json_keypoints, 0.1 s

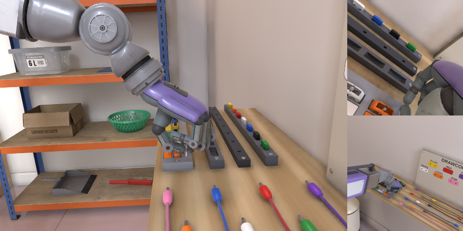R 661 167 22, -3 0 -100, 99 15 -3, 0, tips 18 39 104, 20 56 103, 6 35 83, -9 31 75, -18 31 67. Base. Camera 740 -242 212, -22 94 -28, 98 21 -5
{"arm": {"points": [665.1, 167.2, 141.6, 651.6, 165.5, 22.0, 671.3, 168.5, 21.4], "thumb": [17.7, 39.0, 103.7], "index": [19.5, 56.0, 103.3], "middle": [6.4, 35.3, 83.4], "ring": [-8.6, 30.7, 74.7], "little": [-18.1, 31.2, 67.3]}, "base": [0.0, 0.0, 0.000]}

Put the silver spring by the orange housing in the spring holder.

{"arm": {"points": [669.6, 172.6, 156.7, 655.9, 170.9, 37.1, 676.0, 174.0, 36.5], "thumb": [18.4, 40.5, 102.9], "index": [19.6, 55.0, 102.6], "middle": [6.3, 35.3, 83.9], "ring": [-8.8, 30.6, 73.5], "little": [-17.4, 31.3, 67.7]}, "base": [0.1, 0.0, 0.000]}
